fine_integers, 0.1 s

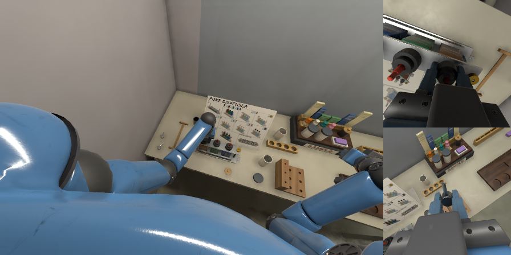R 469 -486 1223, 64 -30 -71, -42 -91 0, 23. L 513 68 937, 0 0 -100, -17 99 0, 40. Base. Head 18 58. Camera 96 21 1753, 50 16 -85, 31 -95 0
46917,-48581,122280,26978,-5983,11125,2284,51306,6818,93699,-2652,31266,-35,4035,0,0,0,3105,10169

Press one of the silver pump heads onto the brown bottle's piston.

46888,-48562,122293,26976,-5982,11129,1407,51325,6823,93768,-2387,31307,-33,5135,18,0,-1,3083,10166
